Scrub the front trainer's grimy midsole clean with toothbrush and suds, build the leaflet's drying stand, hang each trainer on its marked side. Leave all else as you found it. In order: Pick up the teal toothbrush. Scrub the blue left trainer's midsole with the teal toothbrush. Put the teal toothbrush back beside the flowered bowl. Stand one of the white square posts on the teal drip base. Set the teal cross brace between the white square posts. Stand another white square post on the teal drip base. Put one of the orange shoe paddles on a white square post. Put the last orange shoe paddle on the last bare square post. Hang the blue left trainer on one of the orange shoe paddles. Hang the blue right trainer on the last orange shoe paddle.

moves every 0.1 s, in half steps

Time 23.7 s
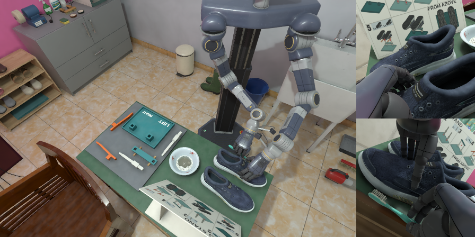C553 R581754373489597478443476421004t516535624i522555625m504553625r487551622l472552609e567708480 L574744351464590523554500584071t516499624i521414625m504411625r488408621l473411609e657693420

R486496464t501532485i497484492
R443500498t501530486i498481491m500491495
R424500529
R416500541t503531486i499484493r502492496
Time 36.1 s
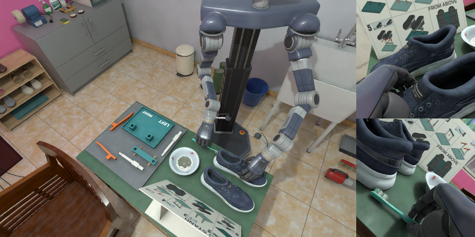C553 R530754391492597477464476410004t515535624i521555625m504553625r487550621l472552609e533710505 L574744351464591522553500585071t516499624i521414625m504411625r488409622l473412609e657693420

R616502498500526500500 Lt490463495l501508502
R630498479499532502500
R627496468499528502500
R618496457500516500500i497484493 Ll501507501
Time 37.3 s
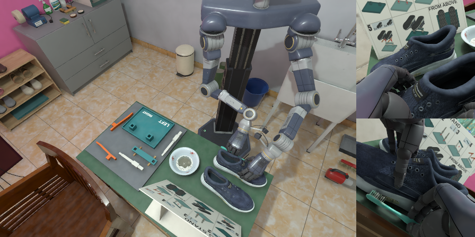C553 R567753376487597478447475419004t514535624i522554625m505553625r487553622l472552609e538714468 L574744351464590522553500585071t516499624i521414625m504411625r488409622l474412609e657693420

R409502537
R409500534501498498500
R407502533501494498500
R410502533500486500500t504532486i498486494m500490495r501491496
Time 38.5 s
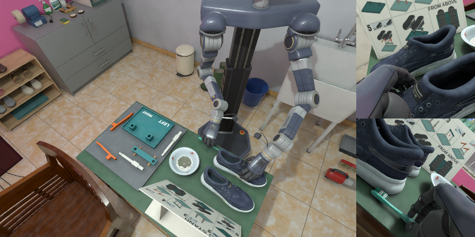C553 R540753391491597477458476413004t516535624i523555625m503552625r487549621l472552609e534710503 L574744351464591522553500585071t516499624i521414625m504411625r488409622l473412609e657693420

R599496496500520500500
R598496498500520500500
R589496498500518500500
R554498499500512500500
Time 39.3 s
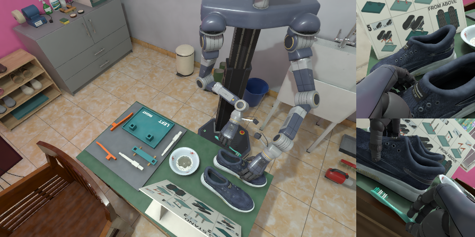C553 R560753390487597478446475420004t517535625i524555625m503552625r487549621l472552609e533714485 L574744351464591523553500585071t516499624i521414625m504411625r488409622l473412609e657693420

hold
R482492511502498501500 Lt495481500i501510500m500505500r500502500l500504501
R463484524 L502506504t499500500i500501500m500501500r500500501l499500500
R448478535503496503500 Lt500501500i500498500m500498500r500498500l501500500
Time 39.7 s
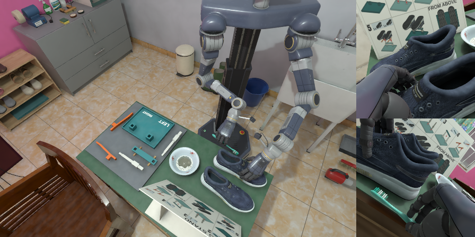C553 R555750393487597479447476419004t517535625i524555625m503552625r487549621l472552609e532714490 L574744351464591523554500584074t517501624i521413625m504411625r488408622l473412609e657693420

R446480538506492505500t501533485i496483492m501492495 L502504507t499502500i500497500m500497500r500497500l500499500
R477500533519482509500 L502502507t499503500i500496500m500496500r500496500l499494499
R513522525533468513500 L502500504t499506500i500491500m500492500r500493500l499491497
R528528522539462516500 L500498503i499490500m500490500r500492500l499489495
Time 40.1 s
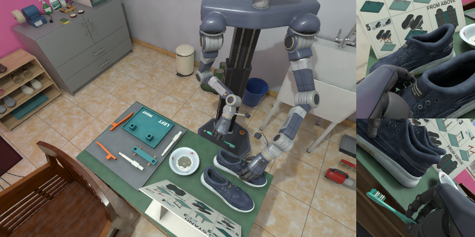C553 R552752400482598495464488407004t517533625i527552624m503552624r486550621l472552609e532712497 L574745351464591523554500584086t515506624i521405625m504404625r488402622l473404606e657694421

R531526525539460513500 L500496500i500491500m500493500r500495500l499493497
R532524528538458512500 L500494500i500496500l499497499
R530522529535456512500 L500492503
R529516531533454511500 L500484503t500499500i500501500m500501500
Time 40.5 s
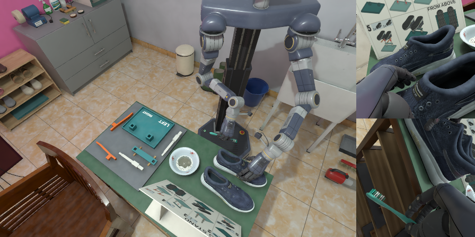C553 R558757407471595514496514401004t517533625i527552624m503551624r486550621l472552609e532713492 L574743351464591523554500584094t515508624i521399625m504399625r488399622l472400605e658693421

R527514529533452511500t501535484i492484492r502495497 L500472503
R527512527532452509500 L499448502e513482488
R523510525529452507500i492483491r502493497 L500430500e516476482
R520506523527452505500 L502422501l500499500e516476482
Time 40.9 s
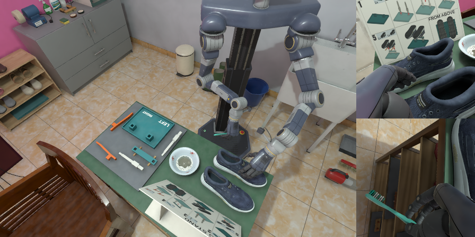C553 R563759413458588523529537412004t516533625i525552624m503551624r487550621l472552609e533714488 L574731351464591523554500584092t515506624i521400625m504400625r488399622l472400605e660690419

R518504521527450505500 L506422505
R517500517527448505500t501535483i496483492r501495497 L530422508
R514498515526448504500 L558428513
R512498511524448503500 L582446516
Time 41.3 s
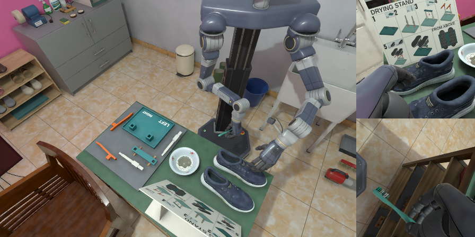C553 R566759416446582521558554439003t517535625i522555625m503551624r488547620l472552609e534714482 L583715353464591522554501584092t515506624i521400625m504400625r488399622l472400604e667687418

R510496506523448501500r501497499 L598468519e556500533
R506494502523448499500 L605482520
R503492497521448497500 L606488519
R498490493522448496500 L605492520
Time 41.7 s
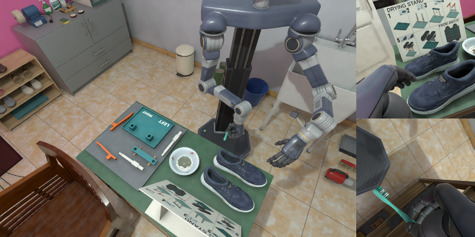C553 R568758415440579511576561476003t517535624i522555625m503551624r488548621l472552609e535714476 L606711356464591522554501584092t515506624i521400625m504400625r488399622l472400604e678689427

R495488490522448496500 L605494520e540504546
R492488485519446493500 L600492519e537498540
R489486482519446493500 L593490518e532496533
R486484480519448490500t499533484i498480490 L570490514
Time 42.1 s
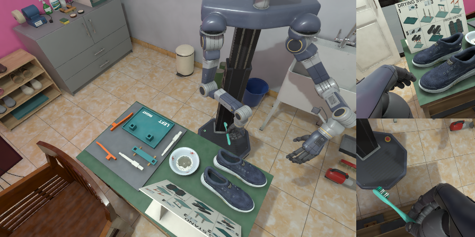C553 R566755411442581499580557518003t517535624i522555625m503551624r488548621l472552609e536714468 L628710360464591522554501584092t515506624i521400625m504400625r488399622l472400604e686689437

R483484474521448489500 L546490508
R475484470519448487500 L519494506
R470484468519448485500i500481491 L503498503
R465484467519448485500 L497498503
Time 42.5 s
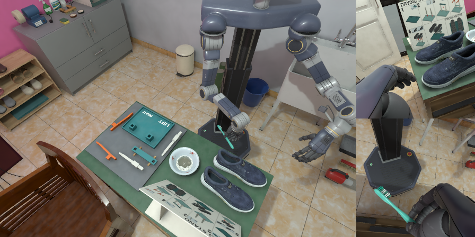C553 R561752404454588491570543556003t516535624i522555625m503552624r488548621l472552609e536712458 L632709360464591523554500584092t515506624i521400625m504400625r488399622l472400604e688689439

R464484466519448485500
R463484470517454483500i496480489m502492496e464476444
R460486473516460482500e434468442
R447490475517462483500e420458440
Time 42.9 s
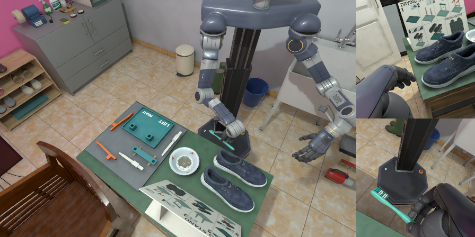C553 R553749397469594489551526582004t515535624i521554624m505552624r488549621l472552609e528707446 L632709360464591523554500584092t515506624i521400625m504400625r488399622l472400604e688689439

R430492473520458480500i498482491m500494497e414446440
R412492476521458479500e414438446
R401496485520464480500e421440460
R407500493519472485500e439450473
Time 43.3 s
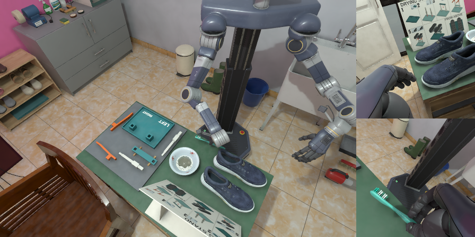C553 R534749393486599497527507596004t515535624i523554624m504552624r488550622l472552609e509694436 L632709360464591523554500584092t515506624i521400625m504400625r488399622l472400604e688689439

R428502500514482491500e459464483
R449502503508492497500e475478492
R465502504504496498500e487486497
R472502505503496500500e491490498
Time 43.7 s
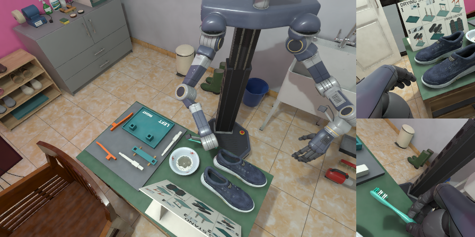C553 R524749393489599502520500598004t515535624i523554624m504552624r488550622l472552609e502689434 L632708360464591523554500584092t515506624i521400625m504400625r488399622l472400604e688689439

R475502504t501533484i497481491m501493497e490490494
R479508503502498501500e492490493
R489516504e499492492
R497522503e504494490
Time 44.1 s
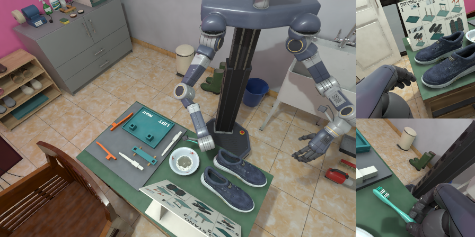C553 R520752394489599503519499598004t516535624i520555625m505553625r488549621l472552609e500687434 L632709360464591523554500584092t515506624i521400625m504400625r488399622l472400604e688689439

R500526503500500500500i500481491m500494497e505494488
R502520501e506496490
R499510502e504498493
Ri504483493m500493497
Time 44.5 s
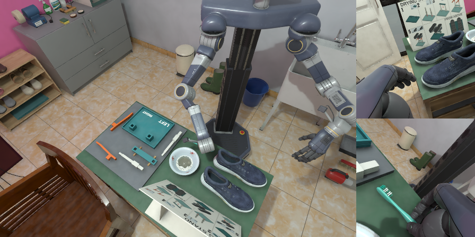C553 R520756394489599504519499598003t515536624i516555625m505553625r488548621l472552609e501687433 L632709360464591523554500584092t515506624i521400625m504400625r488399622l472400604e688689439

hold
Ri502481492r500497498
R500500503i496479489
hold
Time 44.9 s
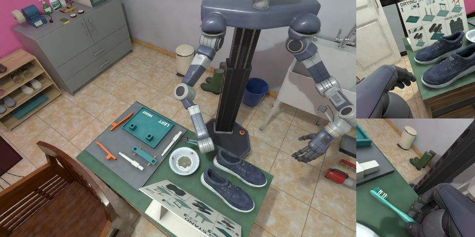C553 R520756394489599503519499598004t517535624i523555625m504553625r487550621l472552609e501687433 L632709360464591523554500584092t515506624i521400625m504400625r488399622l472400604e688689439

L499500502
hold
hold
Rt499528488i497483492m500494497r501496498
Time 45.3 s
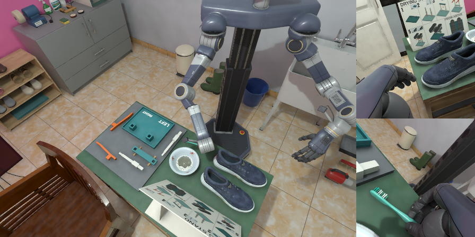C553 R520756394489599503519499598004t517535624i522555625m504553625r487550621l472552609e500687433 L632709360464591523554500584092t515506624i521400625m504400625r488399622l472400604e688689439

R500498503t499512496i498493497m500497499r500498499e498492493
R500496503t500499500i501500500m500501500r500501500e495488490
R499496502t501498500i504501500m500502500r500502500l500502500e497488492
R499496502t500497500i501503500m500503500r500504500l500504500
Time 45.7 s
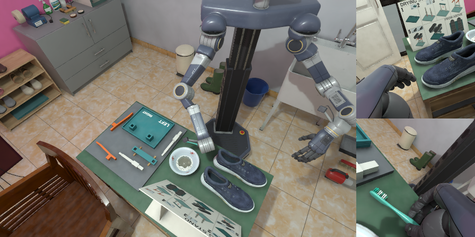C553 R520755394489599503519499598008t517532625i523556625m504554625r487551621l472553609e499685432 L632709360464591523554500584092t515506624i521400625m504400625r488399622l472400604e688689439

R499496502t500497500i501504500m500504500r500504500l500505500
R500496503t499491499i500511500m500512500r500516501l500514500
R500492503t499490500i500513501m500512500r501514500l500517500
R500480503t499493500i499510500m500513500e491488495
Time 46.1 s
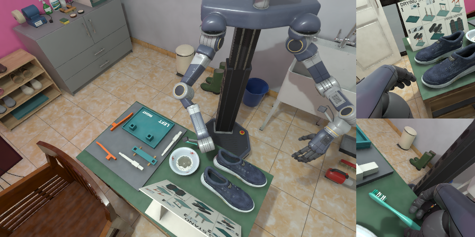C553 R520754394489599503519499598028t516524624i522568625m504566625r488565621l472569609e499685432 L632709360464591523554500584092t515506624i521400625m504400625r488399622l472400604e688689439

R499462502r500508500l501508500e482474490
R499444502i499502500e474462488
R499428502l500502500e468450485
R500412503e464434484
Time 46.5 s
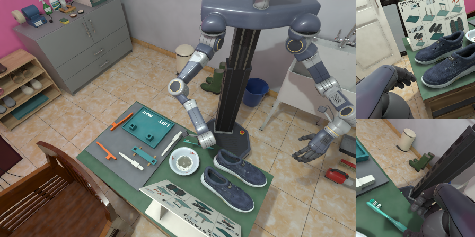C553 R520740393489599503519499598035t515522624i521571625m504572625r487571622l473574609e493677430 L632709360464591523554500584092t515506624i521400625m504400625r488399622l472400604e688689439

R500398503e463418481
R499392504e467406479
R500404503e476406482
R500464503e493436483
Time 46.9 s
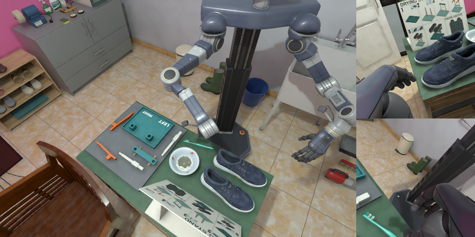C553 R520720394489599503519499598035t515522624i521572626m504572625r487572622l472574609e485657427 L632709360464591523554500584092t515506624i521400625m504400625r488399622l472400604e688689439

R500528503e508474485
R499556502e515502486
R500554500
R500532500
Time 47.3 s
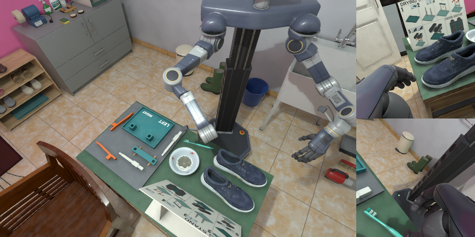C553 R521731394489599504519498598035t515522624i521572626m504572625r487572622l472574609e487656425 L632709360464591523554500584092t515506624i521400625m504400625r488399622l472400604e688689439

hold
hold
hold
B500499499
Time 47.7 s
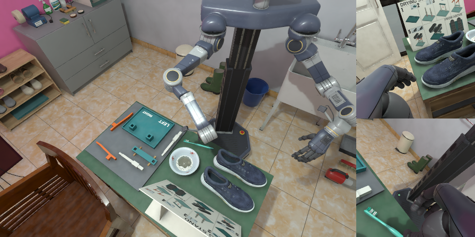C553 R520731394489599504519499598035t515522624i521572626m504572625r487572622l472574609e487656425 L632709360464591523554500584092t515506624i521400625m504400625r488399622l472400604e688689439

B502494492
B504485479
B507474465
B509465452
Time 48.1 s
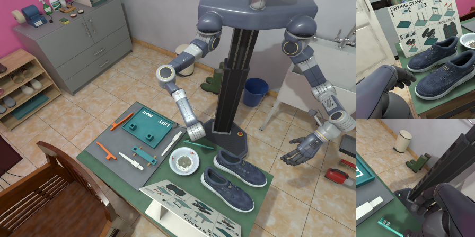C553 R506730398489599504526499596035t515522624i521572626m504572625r487572622l472574609e477656430 L614709356465590525560501580092t515506624i521400625m504400625r488399622l472400604e678689432

B511457441
R493502505 B512452434
B512449430
B512449430
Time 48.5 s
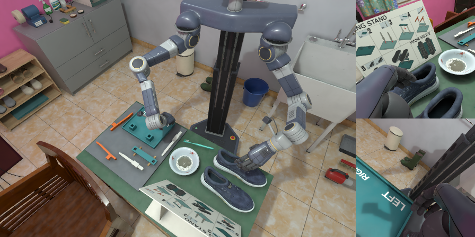C553 R464731415490599507546498589035t515522624i521572626m504572625r487572622l472574609e445656451 L561709351472591532576500565092t515506624i521400625m504400625r488399622l472400604e643689413

B511452433
B510457440
B509463449
B507472461
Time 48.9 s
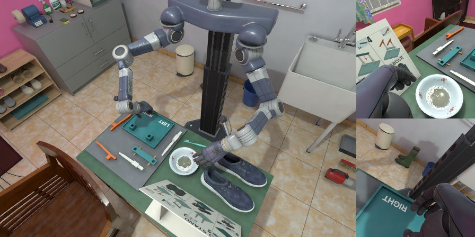C553 R433731437492599508560499580035t515522624i521572626m504572625r487572622l472574609e420656477 L518709357478591536586500551092t515506624i521400625m504400625r488399622l472400604e608689403

B505483476
B502493490
hold
hold
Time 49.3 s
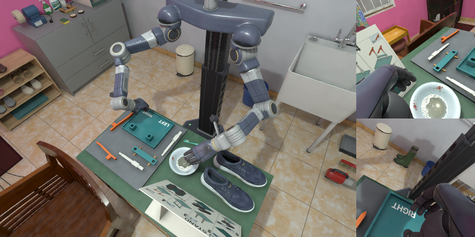C553 R430731440492599508563499578035t515522624i521572626m504572625r487572622l472574609e415656484 L512709358479591537587500549092t515506624i521400625m504400625r488399622l472400604e599689402

hold
hold
hold
hold
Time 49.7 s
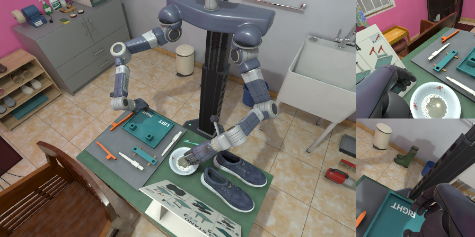C553 R429731440492599508563499578035t515522624i521572626m504572625r487572622l472574609e415656483 L512709358479591537587500549092t515506624i521400625m504400625r488399622l472400604e599689401

hold
hold
hold
R500510503e501512496 L500510503e497510497
